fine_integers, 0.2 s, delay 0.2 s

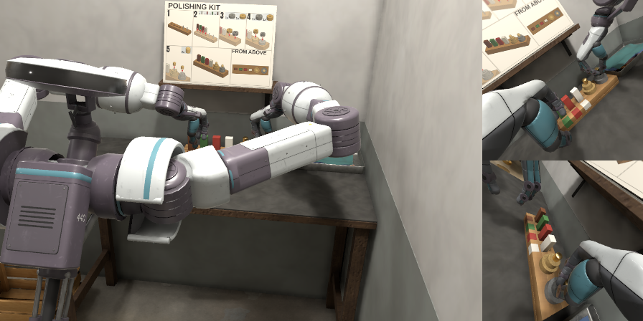R 869 -382 898, 10 -8 -99, 67 74 1, 5, tips 23 42 153, 30 57 150, 5 77 155. L 748 -152 939, 21 -5 -98, -94 25 -21, 38, tips 22 -29 153, 29 -87 155, 5 -87 154. Base. Camera -769 -471 1582, 90 9 -43, 12 -99 3
86886,-38160,89829,10889,28123,-590,472,2267,4199,15286,2987,5748,15005,475,7674,15499,74781,-15204,93915,-18263,23767,-2551,3759,2156,-2932,15313,2927,-8724,15483,537,-8737,15419,0,0,0

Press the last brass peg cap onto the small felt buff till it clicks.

87065,-38369,90840,10893,28093,-568,2742,2174,3320,15299,3056,8222,15362,571,8811,15449,74798,-15223,93884,-18263,23767,-2546,3735,2207,-2885,15277,2930,-8718,15485,532,-8799,15439,-4,5,-3
